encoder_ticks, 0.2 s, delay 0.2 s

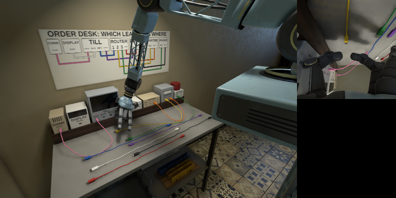R joints -7 67 -6 91 -110 -37 -43, 768 168 879, 7 49 -87, -97 24 6, 21, tips 0 -23 158, 30 125 156, 0 21 160, -30 119 162. Torso joints 734. Base. Camera 67 530 1366, 68 -62 -40, -68 -73 -2
1964,2812,1975,3083,800,1625,1554,21,0,-23,158,30,125,156,0,21,160,-30,119,162,734,0,0,2048

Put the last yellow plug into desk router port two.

1970,2832,1984,3076,819,1639,1539,21,0,-23,158,30,125,156,0,22,160,-30,124,156,734,0,0,2048
